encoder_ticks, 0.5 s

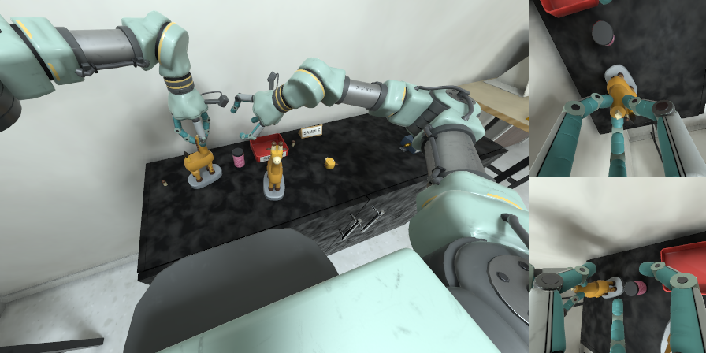R joints 87 51 -79 117 -128 63 7, 574 -125 181, 58 51 -64, -40 -51 -76, 71, tips 0 -44 147, 38 22 146, -38 22 147. L joints 111 8 -110 71 -95 99 -137, 560 17 159, -1 0 -100, -96 -27 1, 17, tips 0 16 146, 14 -8 146, -14 -9 146. Torso joints 276. Base. Camera 99 -27 506, 60 -21 -78, -33 -95 0
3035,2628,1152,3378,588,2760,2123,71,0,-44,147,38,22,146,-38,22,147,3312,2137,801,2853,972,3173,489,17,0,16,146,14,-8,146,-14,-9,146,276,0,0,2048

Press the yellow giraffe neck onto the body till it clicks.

3035,2627,1151,3376,588,2760,2122,71,0,-43,147,38,22,146,-38,22,147,3296,2139,799,2861,965,3155,504,2,0,1,139,-4,3,135,4,2,135,276,0,0,2048
